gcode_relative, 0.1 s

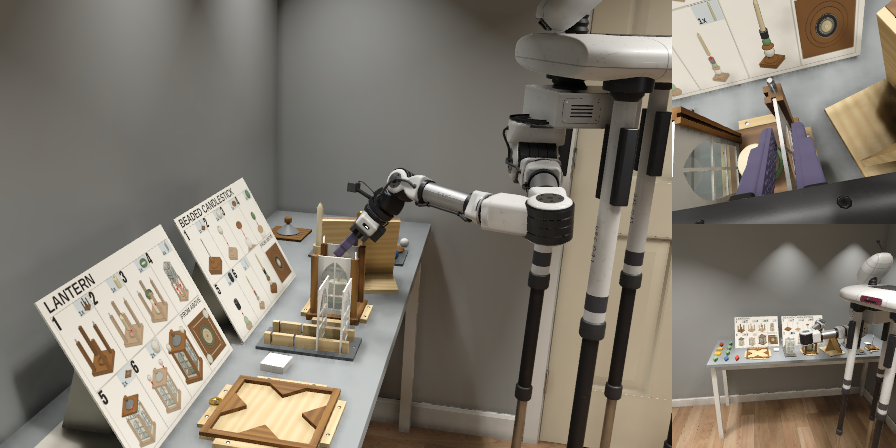R 703 13 142, 61 -21 -77, -33 -94 0, 16. Base. Camera 923 1584 672, -13 -95 -28, -99 12 3

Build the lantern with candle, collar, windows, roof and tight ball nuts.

G91 G1 X-3.5 Y2.7 Z12.0 A0.0 B0.0 C0.0 S30.0
